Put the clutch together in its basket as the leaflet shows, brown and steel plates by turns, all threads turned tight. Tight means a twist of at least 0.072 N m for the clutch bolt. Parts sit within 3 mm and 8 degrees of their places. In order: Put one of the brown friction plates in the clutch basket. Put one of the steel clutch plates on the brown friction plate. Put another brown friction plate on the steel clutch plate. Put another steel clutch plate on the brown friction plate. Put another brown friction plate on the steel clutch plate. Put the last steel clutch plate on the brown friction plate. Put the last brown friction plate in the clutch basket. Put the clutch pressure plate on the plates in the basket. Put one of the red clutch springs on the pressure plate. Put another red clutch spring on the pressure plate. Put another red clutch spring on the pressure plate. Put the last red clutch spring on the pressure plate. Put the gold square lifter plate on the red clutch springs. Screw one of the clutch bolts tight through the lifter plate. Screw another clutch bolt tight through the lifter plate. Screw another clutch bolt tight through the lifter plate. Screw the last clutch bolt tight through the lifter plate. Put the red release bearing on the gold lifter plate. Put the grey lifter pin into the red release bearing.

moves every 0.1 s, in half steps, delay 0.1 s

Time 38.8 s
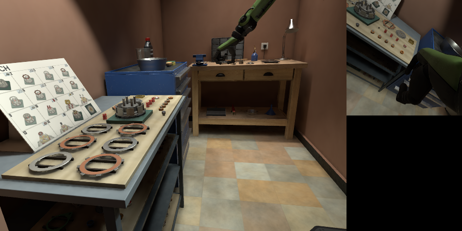C518 R563534535500600500402500520014t517526606i517567608m506544574r490540567e635434515

B502500500
B503500500
B504500500
B505500499
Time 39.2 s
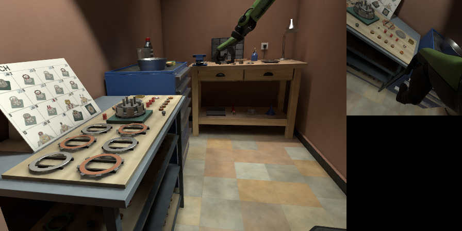C518 R562534536500600500402500520014t517526606i517567608m506544574r490540567e634434515

B506500499
B507500499
B508500500
B508500500
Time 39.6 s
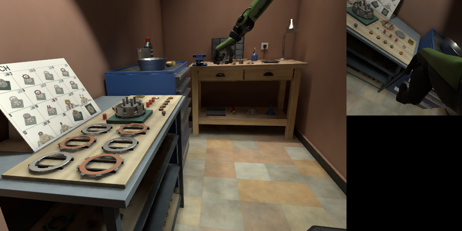C518 R560534536500600500402500520014t517526606i517567608m506544574r490540567e632434515

B509500500
B509500499
B510500499
B510500499
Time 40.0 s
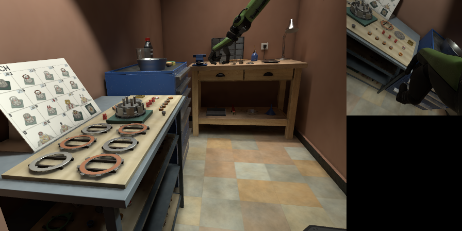C518 R556534537500600500402500521014t517526606i517567608m506544574r490540567e628434516

B511500499
B511500499
B511500500
B510500500
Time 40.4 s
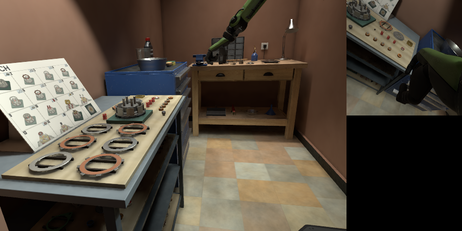C518 R552534538500600500402500521014t517526606i517567608m506544574r490540567e624434517

B510500499
B510500499
B510500499
B510500500
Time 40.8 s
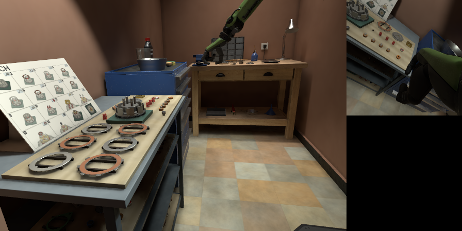C518 R548534540500600500402500521014t517526606i517567608m506544574r490540567e620434518

B509500500
B508500500
B507500499
B507500499
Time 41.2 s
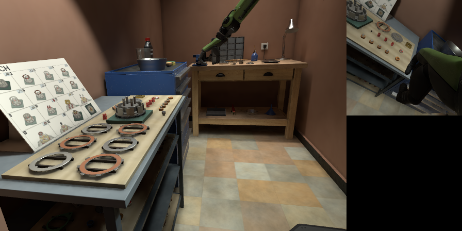C518 R544534541500600500402500521014t517526606i517567608m506544574r490540567e616434519

B506500499
B505500500
B504500500
B503500500
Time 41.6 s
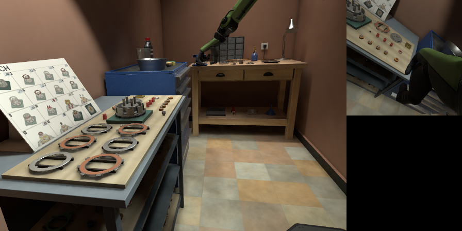C518 R542534541500600500402500521014t517526606i517567608m506544574r490540567e614434520

B502500500
hold
hold
B501500500
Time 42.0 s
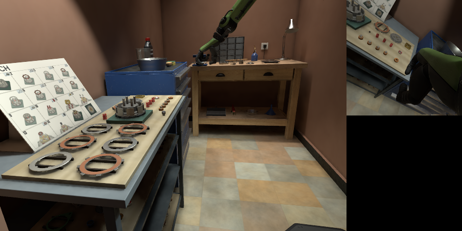C518 R541534542500600500402500521014t517526606i517567608m506544574r490540567e613434520

hold
B501500500
B501500500
B502500500
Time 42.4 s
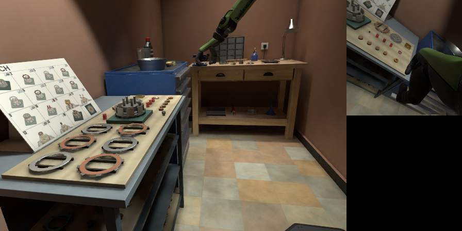C518 R541534542500600500402500521014t517526606i517567608m506544574r490540567e612434520

B503500500
B503500500
B503500500
B503500500
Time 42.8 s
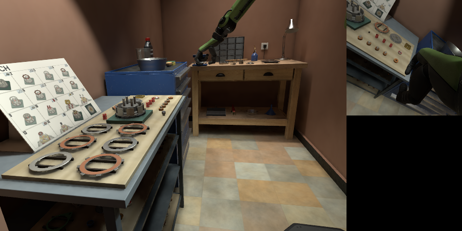C518 R540534542500600500402500521014t517526606i517567608m506544574r490540567e611434520

B503500499
B504500499
B504500500
B504500500
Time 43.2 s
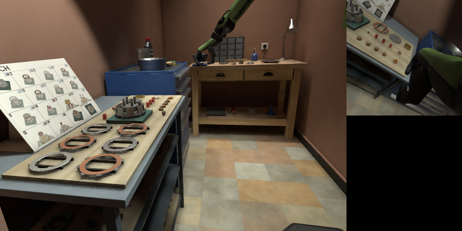C518 R539534542500600500402500521014t517526606i517567608m506544574r490540567e610434521

B504500500
B505500500
B505500500
B505500499
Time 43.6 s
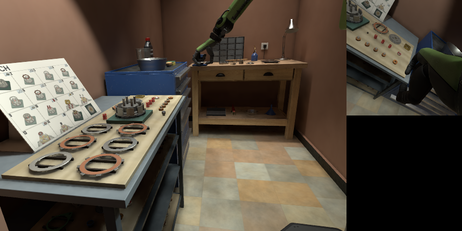C518 R537534543500600500402500521014t517526606i517567608m506544574r490540567e608434521

B498500500
hold
hold
hold
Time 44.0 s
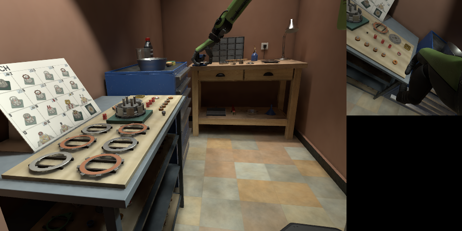C518 R536534543500600500402500521014t517526606i517567608m506544574r490540567e608434521

hold
hold
hold
hold
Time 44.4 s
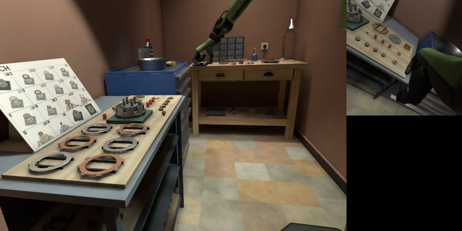C518 R536534543500600500402500521014t517526606i517567608m506544574r490540567e608434521

hold
hold
hold
hold
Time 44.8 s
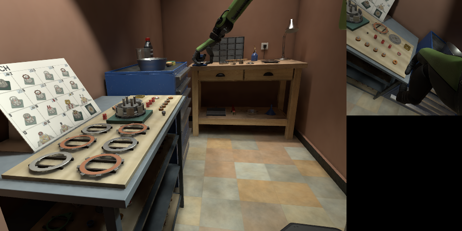C518 R537534543500600500402500521014t517526606i517567608m506544574r490540567e608434521

hold
hold
hold
hold
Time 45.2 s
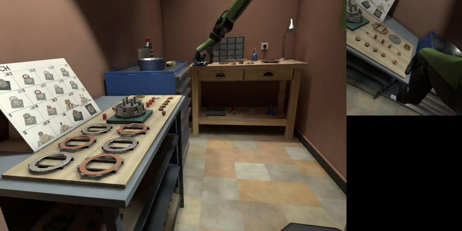C518 R537534543500600500402500521014t517526606i517567608m506544574r490540567e608434521

B497500500
B495500500
B494500500
hold
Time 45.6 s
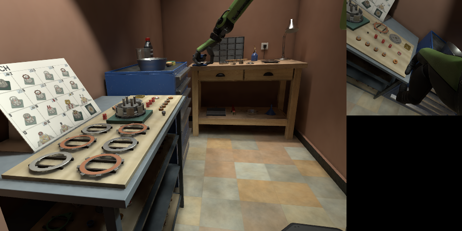C518 R538534542500600500402500521014t517526606i517567608m506544574r490540567e609434521

R504502492496498498500 B502500500
R507508478489494493500
R513512463482488489500
R525510450476484484500
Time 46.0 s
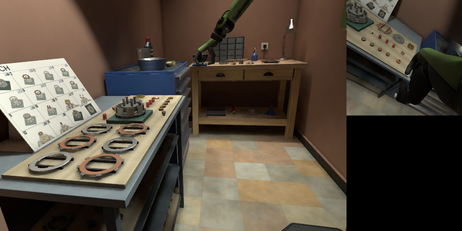C518 R539535539503600495402504518014t517526606i517567608m506544574r490540567e610434521

R537504442472482482500
R537502442472482482500
R530502451476486484500
R523500465481488487500
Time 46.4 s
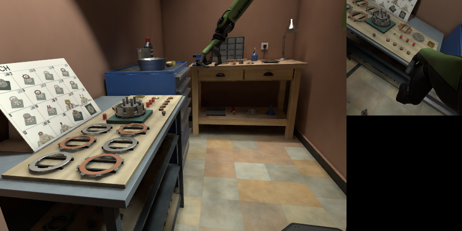C518 R547536526518596477402519503014t517526606i517567608m506544574r490540567e609434521

R517498477488492492500
hold
R503498497
hold
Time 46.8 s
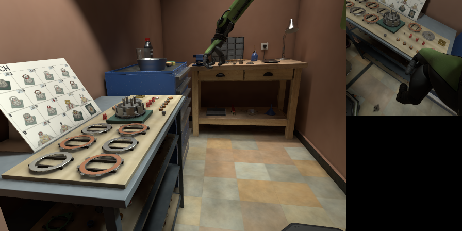C518 R550536522524593471403524497014t517526606i517567608m506544574r490540567e609434521

hold
R498498513504502507500
R496494527508506519500
R497490539512508527500
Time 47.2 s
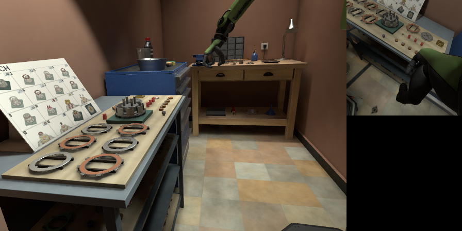C518 R549536524520594473402520499014t517526606i517567608m506544574r490540567e610434521

R498488544515510530500
R498488547516512531500
R498490547517514530500
R499490545517516530500
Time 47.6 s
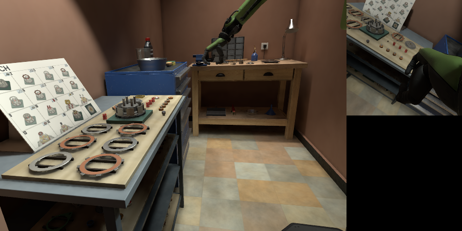C518 R548533534496598483400497508014t517526606i517567608m506544574r490540567e624437527

R501490541518516527500
R502490540519518526500
R504492539519520526500
R506494535518522524500
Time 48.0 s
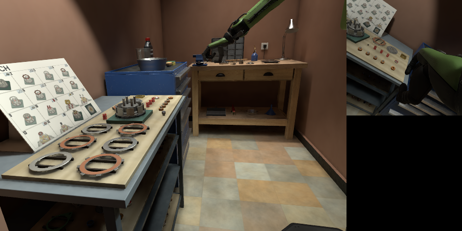C518 R547531544475597499405476519014t517526606i517567608m506544574r490540567e638446530

R509496532518524521500
R508498528518526519500
R508500522517528517500
R512504514514532514500
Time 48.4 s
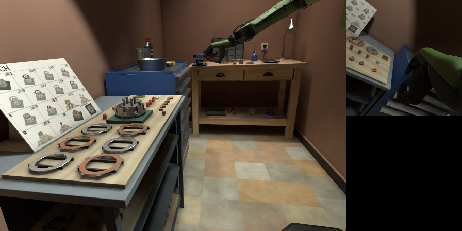C518 R549530552462591517415458531014t517526606i517567608m506544574r490540567e651460531

R511508504512534511500
R511512491510534505500
R506516476506536500500
R500522450499534496500
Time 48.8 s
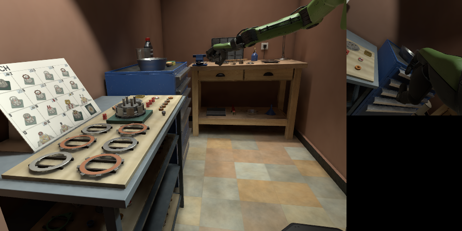C518 R551532552463586534428450548014t517526606i517567608m506544574r490540567e659482527

R490522427491532489500
R485514411486524486500
R481508401481514484500
R481502398480506483500
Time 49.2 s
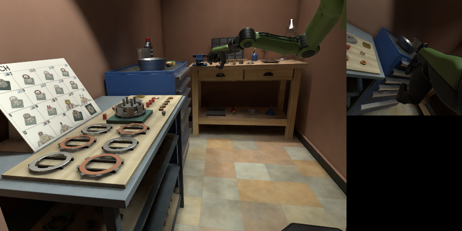C518 R549536536477591534436460565014t517526606i517567608m506544574r490540567e652514512

R481496398479500484500
R481490398480494486500
R483484399480490486500
R484478401480486486500
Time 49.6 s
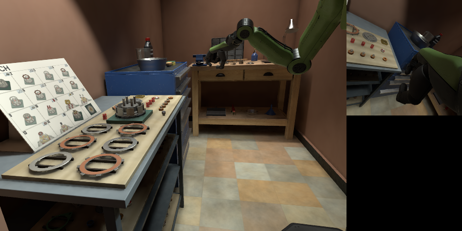C518 R545534511488598517430480569014t517526606i517567608m506544574r490540567e631532491

R486476407481484487500
R492478426487486490500
R496482449490490495500
R498490473495494497500
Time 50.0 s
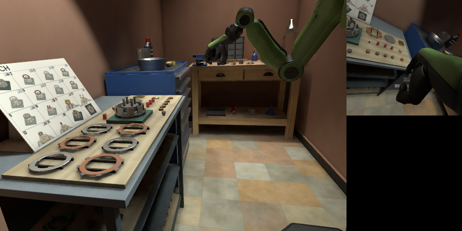C518 R544530495494600507423491563014t517526606i517567608m506544574r490540567e620535481

hold
hold
hold
B499500500
B491500501
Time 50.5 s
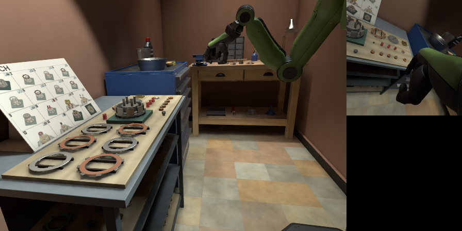C518 R543529493495600505422493562014t517526606i517567608m506544574r490540567e617535479

B476500502
B461500503
B451500504
B449500504
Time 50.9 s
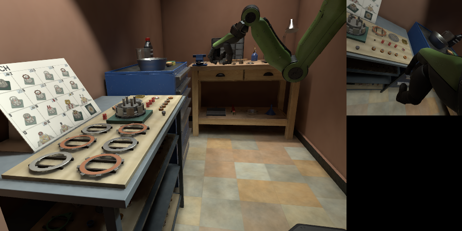C518 R551529491495600505422493562014t517526606i517567608m506544574r490540567e625535477

B454500504
B465500503
R493504501 B481500502
B495500498
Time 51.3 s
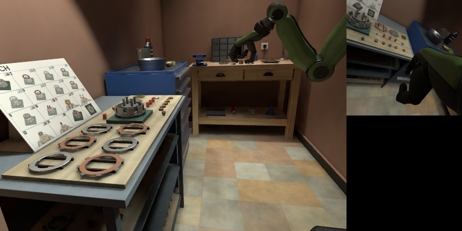C518 R571528485494600505421492561014t517526606i517567608m506544574r490540567e644535472

B502500491
B502500480
R501500502 B500500469
B500500460
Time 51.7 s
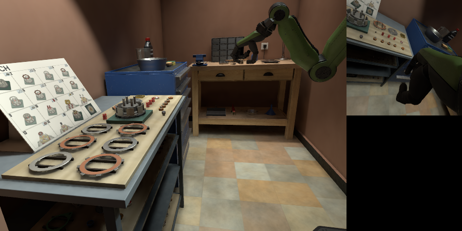C518 R573529488495600505422493563014t517526606i517567608m506544574r490540567e647535473

B500500452
R500500500 B500500444
R498502501500502500500 B500500438
B500500432
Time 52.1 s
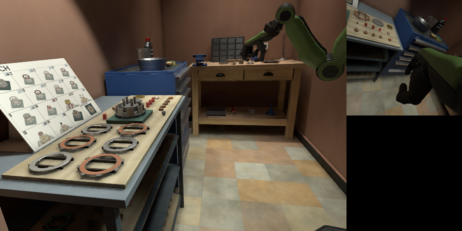C518 R588529502495600506432493573014t517526606i517567608m506544574r490540567e658535477

B500500427
R502498499 B500500423
B500500421
B500500420
